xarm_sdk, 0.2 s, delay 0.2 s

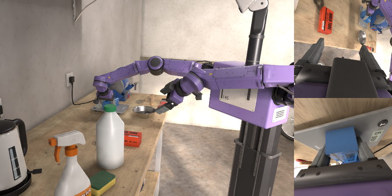R 442 -707 44, -44 -36 -82, 64 -77 0, 63. L 489 -104 241, 9 -81 -59, -61 -51 61, 94. Camera 1122 706 547, -54 -79 -28, -83 56 4
right.set_servo_cartesian([442.0, -707.1, 44.3, -179.9, 34.7, 40.1])
right.set_gripper_position(573)
left.set_servo_cartesian([488.7, -104.2, 241.0, 134.1, -32.6, -20.8])
left.set_gripper_position(848)

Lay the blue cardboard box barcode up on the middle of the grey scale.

right.set_servo_cartesian([442.2, -707.2, 42.1, -179.9, 34.8, 40.0])
right.set_gripper_position(850)
left.set_servo_cartesian([489.3, -104.6, 241.1, 134.1, -32.6, -20.9])
